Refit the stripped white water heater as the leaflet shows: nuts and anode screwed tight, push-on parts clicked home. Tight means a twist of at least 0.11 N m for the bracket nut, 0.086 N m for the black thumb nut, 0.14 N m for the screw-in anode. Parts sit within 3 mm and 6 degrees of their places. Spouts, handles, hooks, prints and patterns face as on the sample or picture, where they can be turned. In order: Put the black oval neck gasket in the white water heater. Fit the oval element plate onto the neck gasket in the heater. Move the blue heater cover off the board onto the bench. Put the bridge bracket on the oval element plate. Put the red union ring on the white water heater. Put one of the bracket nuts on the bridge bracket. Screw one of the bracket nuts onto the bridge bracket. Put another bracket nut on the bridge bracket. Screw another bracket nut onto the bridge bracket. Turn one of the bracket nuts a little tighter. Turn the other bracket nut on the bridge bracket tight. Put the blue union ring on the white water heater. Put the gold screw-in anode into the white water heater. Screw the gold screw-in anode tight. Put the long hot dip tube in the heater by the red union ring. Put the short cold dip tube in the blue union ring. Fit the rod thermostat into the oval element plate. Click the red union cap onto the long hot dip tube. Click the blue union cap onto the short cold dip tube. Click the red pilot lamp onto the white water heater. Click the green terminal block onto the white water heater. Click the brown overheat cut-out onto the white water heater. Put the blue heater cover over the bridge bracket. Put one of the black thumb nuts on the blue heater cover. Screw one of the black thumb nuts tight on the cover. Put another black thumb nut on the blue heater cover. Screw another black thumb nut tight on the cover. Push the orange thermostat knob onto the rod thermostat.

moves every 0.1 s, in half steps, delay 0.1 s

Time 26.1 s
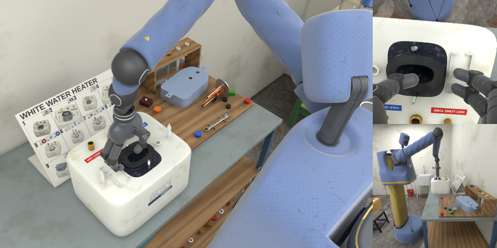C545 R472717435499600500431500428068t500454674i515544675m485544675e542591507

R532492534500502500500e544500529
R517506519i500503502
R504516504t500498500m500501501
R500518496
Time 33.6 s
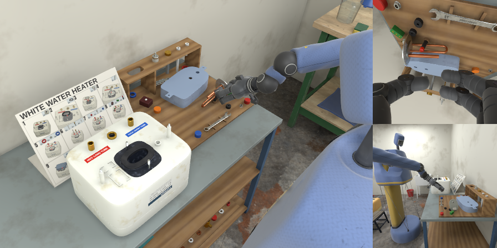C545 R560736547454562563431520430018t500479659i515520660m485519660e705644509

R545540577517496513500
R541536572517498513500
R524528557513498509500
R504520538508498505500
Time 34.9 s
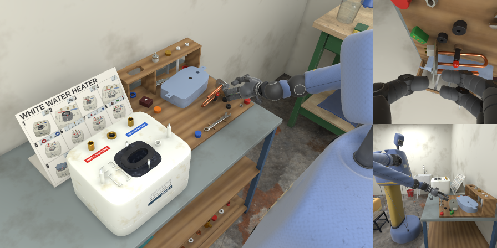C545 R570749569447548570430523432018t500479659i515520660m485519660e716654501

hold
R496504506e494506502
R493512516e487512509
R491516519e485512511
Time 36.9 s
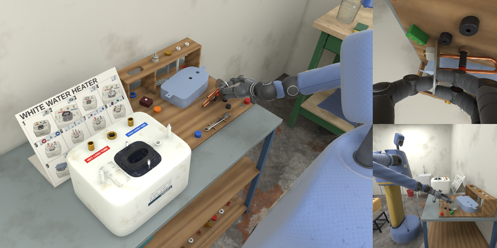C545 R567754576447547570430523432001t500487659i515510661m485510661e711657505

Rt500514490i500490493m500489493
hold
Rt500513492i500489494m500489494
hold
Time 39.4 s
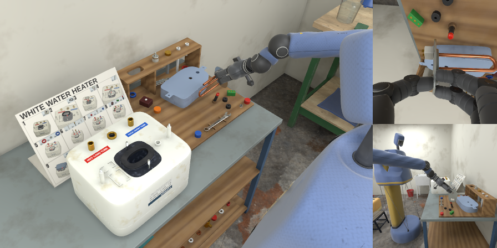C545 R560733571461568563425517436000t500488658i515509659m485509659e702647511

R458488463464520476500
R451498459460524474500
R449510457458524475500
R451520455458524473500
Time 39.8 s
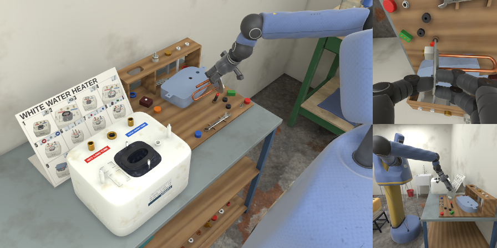C545 R551732563481587546418513443000t500488658i515509659m485509659e676637523

R455522461456524473500e348458530
R460522465454526473500e347444518
R460522469454526473500e350464512
R458528467454524473500e346484506
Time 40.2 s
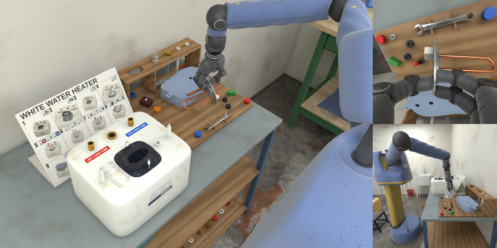C545 R542739554507599513411513456000t500488658i515509659m485509659e638626530

R458532467454524473500e348494500
R460534467456524475500e347500492
R462532468461522478500e349500484
R466528470465520480500e352506477
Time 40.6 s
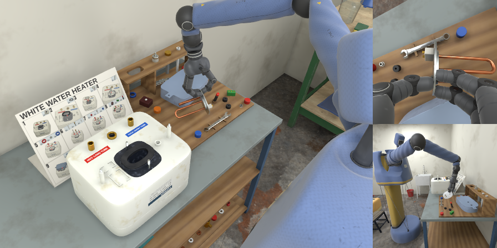C545 R534748547525595479407517467000t500488658i515509660m485509659e607625528

R470524472467518480500e354512469
R474526476471516482500e353516461
R477524481473514486500e355524455
R481522485479510489500e379530458
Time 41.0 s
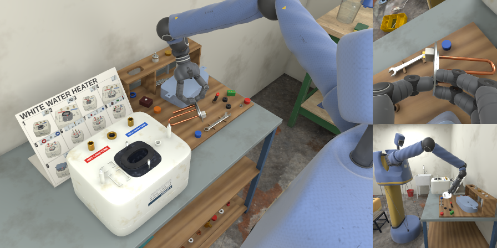C545 R529753542532585458406522474000t500488658i515509660m485509659e585625523

R487524489490506495500e422534473
R495526490
R502528494
R504522496
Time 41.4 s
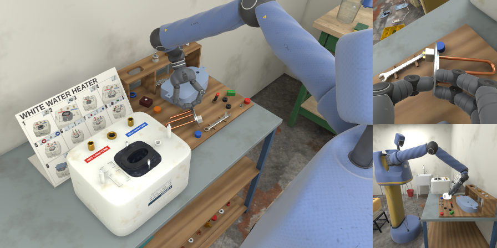C545 R526759540533580450406524476000t500488658i515509660m485509659e570630518

hold
hold
Rt500512493i500489493m500489494
hold
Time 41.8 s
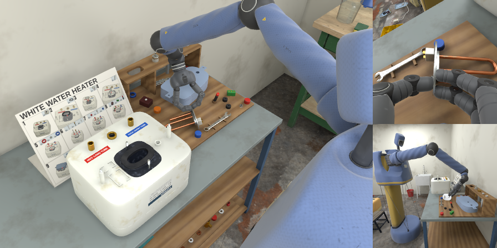C545 R526761540533580450406523475000t500488658i515509660m485509659e570632518

R502496496500500498500
hold
hold
R500498496
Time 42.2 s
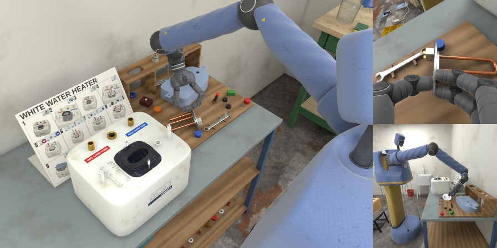C545 R526761540533580450406524475000t500488658i515509660m485509659e569632518

R500502496
R502504496
R500496496
R500492496
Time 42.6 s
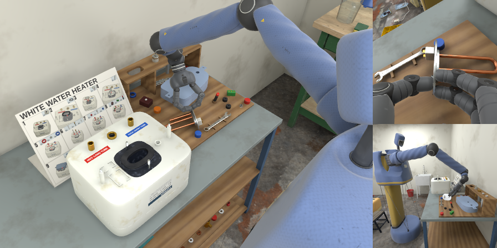C545 R526762540534580450406524475000t500488658i515509659m485509659e569633518

hold
R502496496
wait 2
Rt500512494
R502498496t500506497i500495497m500495497
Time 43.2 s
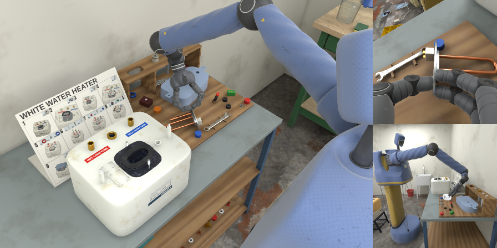C545 R526761540534580450406524475000t500488658i515509659m485509659e569633518

Rt500499500i500499500m500499500
Rt500498500i500501500m500501500
Rt500497500i500503500m500503500
Rt500497499i500504499m500504499
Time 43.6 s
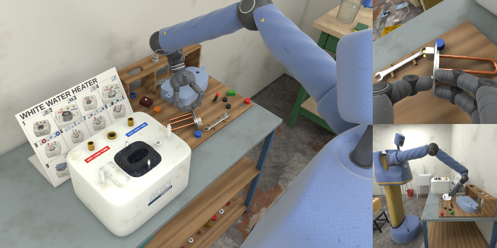C545 R526762540534580450406524475003t500485658i515510660m485510659e569633518

Rt500493500i500509500m500509500
Rt500495500
R502496496
Rm500502501
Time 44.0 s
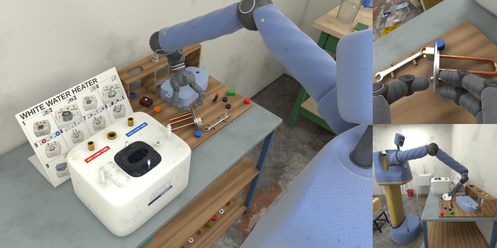C545 R526761540534580450406524475017t500480658i515519660m485519659e569633518

hold
R498488500
R492474507502500502500
R493464510498510506500
R502460506491524511500t500499501m500501500e543494517
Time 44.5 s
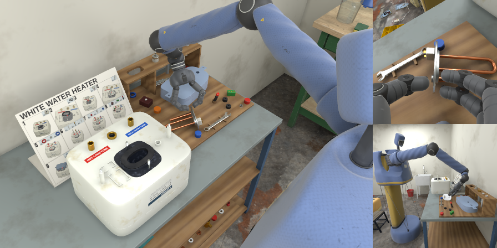C545 R525758542532581450406523476017t500479658i515519660m485519660e570631518

R514468501487532515500t500493501i500507500m500507500e580490531
R520476493487534517500e613502541
R519480489487534517500e627520542
R519484487489534517500
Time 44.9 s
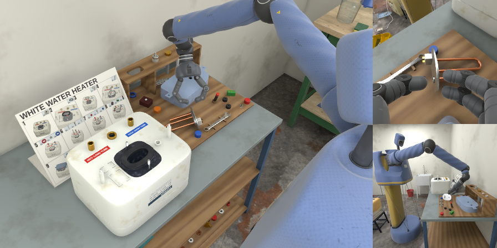C545 R527752542511578439401512497029t500474659i515525660m485525660e594630526

R519490485489532517500
R521492485489532517500
R523496484489532517500
R525502484487532517500
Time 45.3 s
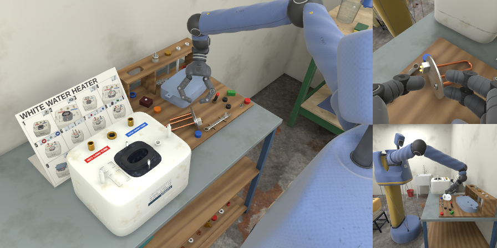C545 R530751539488573433402501519031t500472659i515526660m485526660e625639532

R527510482487534519500
R525514482487536519500
R525514482487538521500
R523514484485540523500e644566467
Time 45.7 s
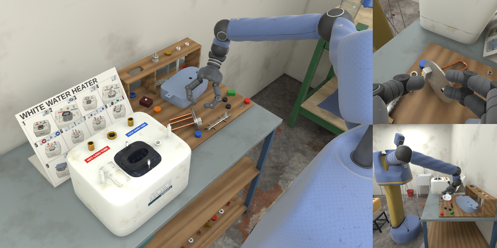C545 R535753536463564433410492542031t500472659i515526660m485526660e656655529

R525516484485544523500e644550459
R525518480485546523500e637540451
R527520478484546525500e627538446
R525520480484544525500e611542445
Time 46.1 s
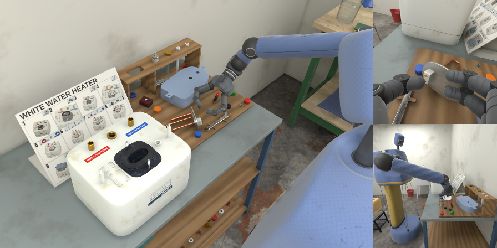C545 R539756534438552441426486565031t500472659i515526660m485526660e678661523

R525522480485542523500e591544450
R523522480485542521500
R521520479485542523500
R515518479487538521500
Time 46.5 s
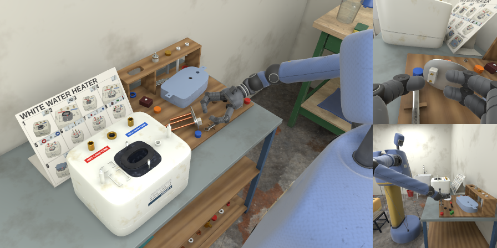C545 R543761531416535459451484586031t500472659i515526660m485526660e698668512

R503514482491528515500
R491510487495516508500
hold
R496500496
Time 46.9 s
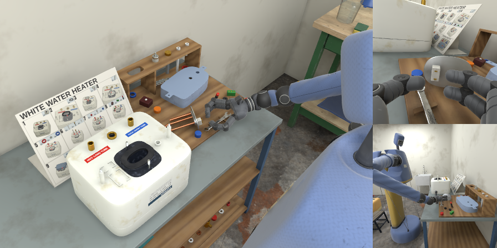C545 R544764528406524474471486595031t500472659i515526660m485526660e704673508

R500498496
hold
hold
hold
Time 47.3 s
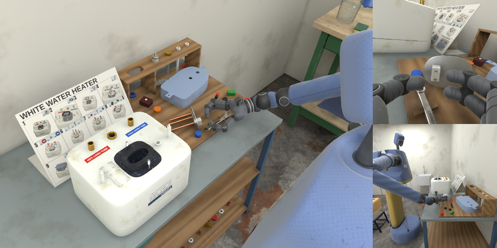C545 R543764528406523475472487595031t500472659i515526660m485526660e704673508

hold
hold
R498498498
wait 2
R486500495498500500500
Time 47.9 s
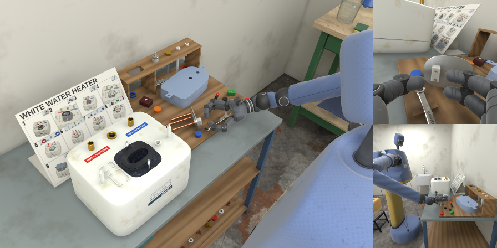C545 R543764528406523475471487595031t500472659i515526660m485526660e704674508

R469502492494500500500
R463504490494502498500
R467504490
R473502490
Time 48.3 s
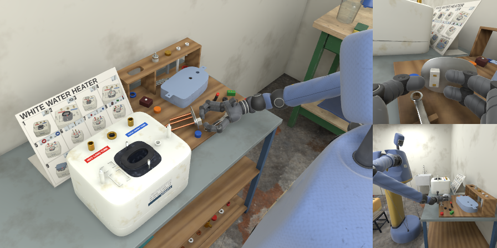C545 R537766527406523475472490596031t500472659i515526660m485526660e701676510

R475502490500500500500e479508511
R486500493
hold
hold
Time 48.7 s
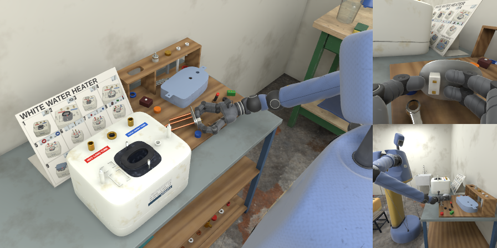C545 R533766526406523475472490596031t500472659i515526660m485526660e697677512

Rt500506500i500496500m500496500
Ri500495500m500495500
Rt500506499i500495500m500495500
Ri500495500m500495500
Rt500502500i500495500m500495500
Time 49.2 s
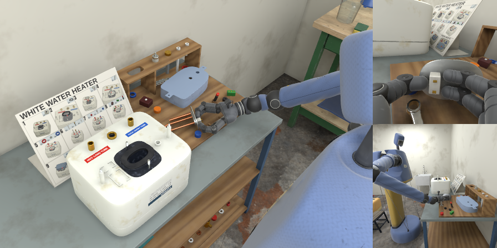C545 R533766526406523475472490596022t500478659i515522660m485522660e697677512

Rt500502500i500495500m500495500
Rt500503500i500495500m500495500
Rt500501499i500498499m500498499
Rt500508495i500494496m500493496
Rt500514491i500489493m500489493
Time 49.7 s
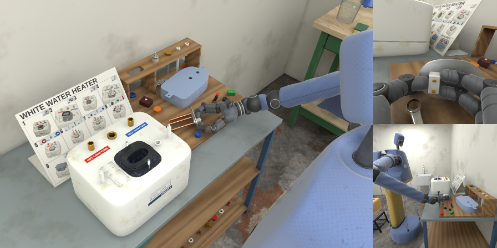C545 R533766526406523475472490596015t500480659i515517660m485517661e697677512

Rt500516490i500488493m500487493
Rt500516491i500486493m500486493
Ri500486494
hold
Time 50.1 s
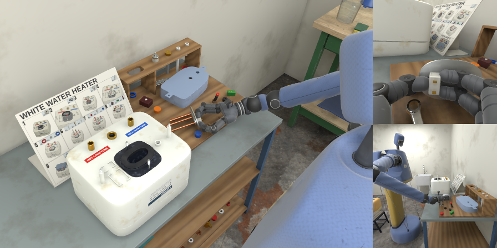C545 R533766526406523475472490596012t500482657i515516659m485516659e697677512

Ri500487494
hold
R500492496
R500484496
R498470498
R498456496502498500500
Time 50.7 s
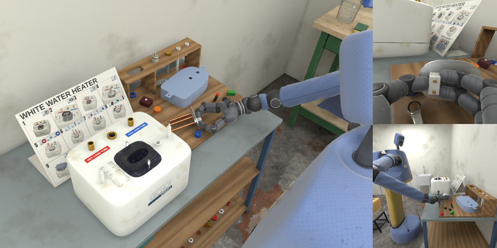C545 R533765526406523475472491596012t500482657i515516660m485516659e698677511

R495440488512486501500
R493428478522474501500
R488422473530462500500
R486418467536454500500e473456522
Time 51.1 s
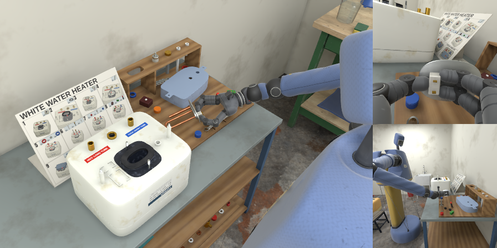C545 R532753523410526466460481590012t500481657i515516660m485515659e699672511

R486416465538452500500i500486492m500487494e467450524
R486416465538454500500e462456527
R486418465538454498500
R486416465538452498500
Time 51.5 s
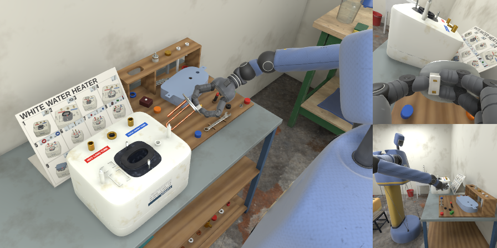C545 R530736515425539447434459564012t500481658i515516660m485515659e694662515

R484416463538452500500
R483418461536452500500
R483416461538452498500
R483414461538452498500e416414527
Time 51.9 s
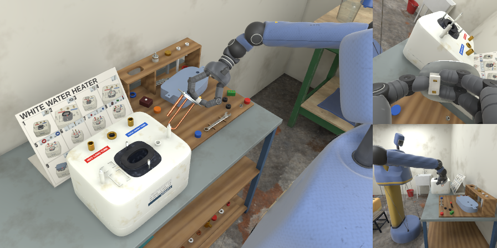C545 R527720508445555438419447526012t500481658i515516660m485515659e682651521

R483412459538452498500e411404522
R483414459540450497500e411400518
R483416459540450499500e406394508
R483422459538450498500
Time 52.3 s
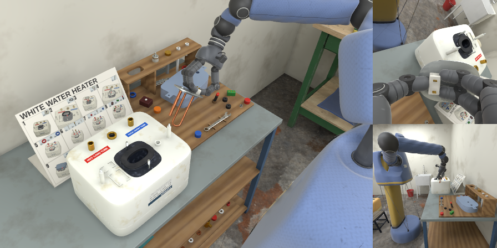C545 R525703500467573441417447481012t500481658i515516660m485516659e665632526

R485426459538452498500
R483432461540452497500
R485438461540452497500
R484440463540452497500e418398471
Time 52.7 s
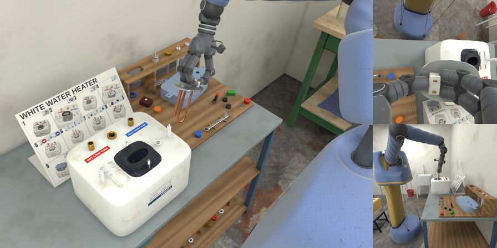C545 R522689493486589456431459440012t500481658i515516660m485516659e647610525

R483440457536454498500e424400465
R479436451532458498500t500515492i500485491e429406460
R472440438532460498500e425412459
R461452426534460500500e413418453
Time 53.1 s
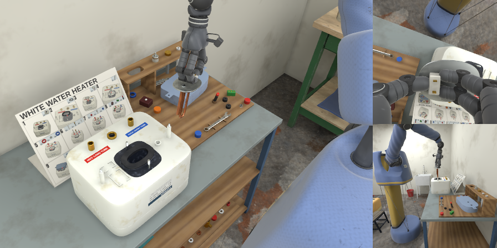C545 R517676482498598481458482411012t500481658i515516660m485516659e627584515

R468470442524470498500e434444464
R484488473510486499500e471478484
R500496496
hold
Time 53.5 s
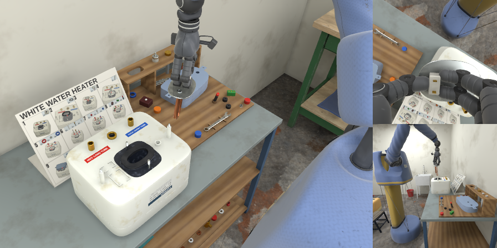C545 R513673475501600493471493405012t500481658i515516660m485516659e618576509

hold
hold
hold
R495494490
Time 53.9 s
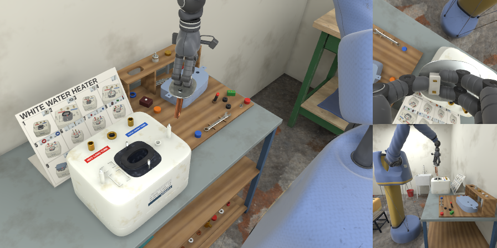C545 R513673476500600492471492405012t500481658i515516660m485516659e618576510

hold
hold
hold
R484496471508478501500e478452465
